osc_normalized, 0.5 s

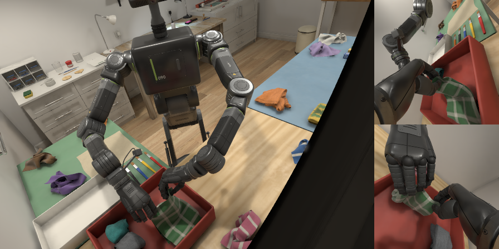R 613 -164 942, 14 10 -99, 78 61 17, 0, tips 18 46 122, 23 59 126, 4 53 124, -13 50 122, -27 52 110. L 558 -86 943, 24 -39 -89, 47 85 -24, 0, tips 18 -45 121, 21 -60 125, 4 -57 125, -12 -51 121, -28 -55 109. Base. Camera 1012 27 1619, -77 0 -64, 14 98 -17

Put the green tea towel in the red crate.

[-0.171, -0.129, -0.219, -0.130, 0.168, -0.002, 1.00, 0.000, 0.000, 0.000, 0.000, 0.000, 0.000, 0.000, 0.000, 0.000, 0.000, 0.000, 0.000, 0.000, 0.000, 0.000, -0.172, -0.132, -0.215, 0.032, 0.051, -0.012, 1.00, 0.000, 0.000, 0.000, 0.000, 0.000, 0.000, 0.000, 0.000, 0.000, 0.000, 0.000, 0.000, 0.000, 0.000, 0.000, 0.000, 0.000, 0.000]
